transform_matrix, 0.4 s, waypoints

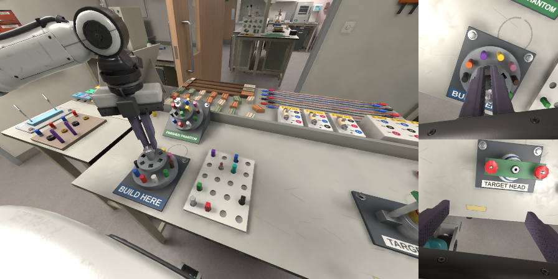R 337 -324 203, 0 0 -100, 0 -100 0, 128. L 351 293 95, 0 0 -100, 55 -84 0, 10. Base. Head 21 43. Camera 147 30 381, 68 27 -68, 36 -93 0
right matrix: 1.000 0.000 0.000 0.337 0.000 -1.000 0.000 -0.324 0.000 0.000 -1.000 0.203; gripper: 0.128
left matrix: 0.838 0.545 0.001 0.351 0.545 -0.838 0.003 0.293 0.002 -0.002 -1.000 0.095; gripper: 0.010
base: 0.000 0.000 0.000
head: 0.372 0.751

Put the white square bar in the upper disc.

right matrix: 1.000 0.000 0.000 0.338 0.000 -1.000 0.000 -0.324 0.000 0.000 -1.000 0.203
left matrix: 0.839 0.544 0.000 0.351 0.544 -0.839 0.003 0.293 0.002 -0.003 -1.000 0.089; gripper: 0.025
